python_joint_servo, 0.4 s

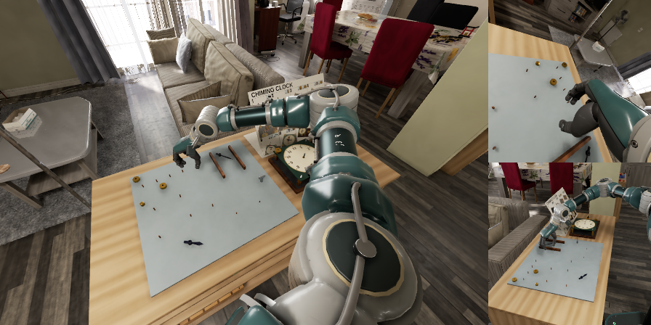R joints 87 69 -102 98 83 -39 6, 564 -281 128, -1 -1 -100, 89 45 -1, 42, tips 15 18 124, 24 76 125, 6 76 125, -10 40 66, -21 39 59. Torso joints 654. Base. Head -49 47. Camera 105 -65 645, 45 -51 -74, -75 -66 0
arm.servo_j([1.511, 1.199, -1.786, 1.715, 1.445, -0.675, 0.098])
arm.gripper.move(0.042)
arm.move_thumb(0.015, 0.018, 0.124)
arm.move_index(0.024, 0.076, 0.125)
arm.move_middle(0.006, 0.076, 0.125)
arm.move_ring(-0.010, 0.040, 0.066)
arm.move_little(-0.021, 0.039, 0.059)
torso.move(0.654)
base.move(0.000, 0.000, 0.000)
head.move(-0.849, 0.822)

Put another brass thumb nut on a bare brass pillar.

arm.servo_j([1.466, 0.914, -1.800, 1.467, 1.555, -0.619, -0.040])
torso.move(0.651)
head.move(-0.847, 0.822)
